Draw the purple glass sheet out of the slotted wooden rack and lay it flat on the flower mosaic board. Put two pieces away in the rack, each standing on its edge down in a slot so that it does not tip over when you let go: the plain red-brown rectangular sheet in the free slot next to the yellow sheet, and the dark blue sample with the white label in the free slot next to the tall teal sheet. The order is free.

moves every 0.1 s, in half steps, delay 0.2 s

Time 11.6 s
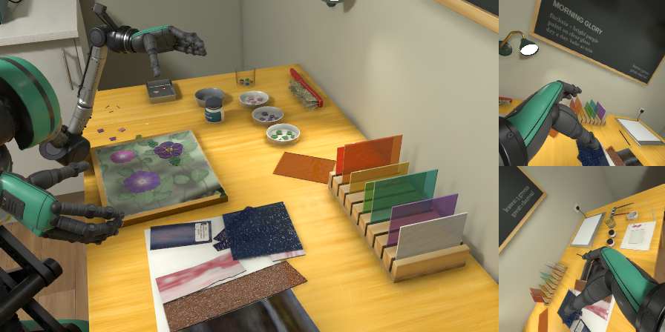C535 R441617402573530562557524422096t515488623i521606624m504606625r487607622l472604602e346637333 L457617527556535424418536456096t515512623i521394624m504394625r487393622l472396602e372685542

hold
Lt507496501i500497499m500499500
Lt537474501i501491496m500491499r500496499
Lt558443487i503475486m500478495r499487495l497496497
Lt551418467i505470479m500461483r497472485l494491493
Lt511411453i505470475m500464479r496469480l490484486
Lt486437463i503484485l491484485
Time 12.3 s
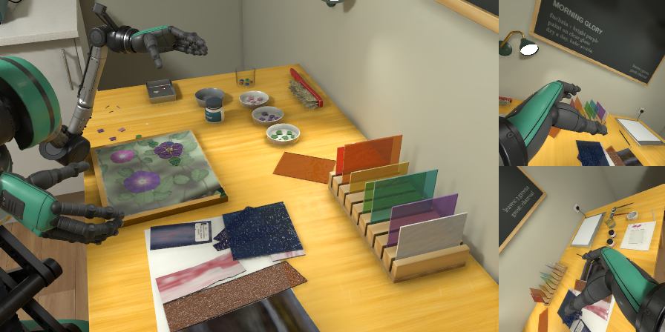C535 R441617402573530562557524422096t515488623i521606624m504606625r487607622l472604602e346637333 L457617527556535424418536456090t551489624i522385620m504384624r487388620l471395602e372685542

Li501492491m501491491r498489489l493487487
Lt487490496l497495493
Lt492495498i500498497l498497496
L503504501503500501500
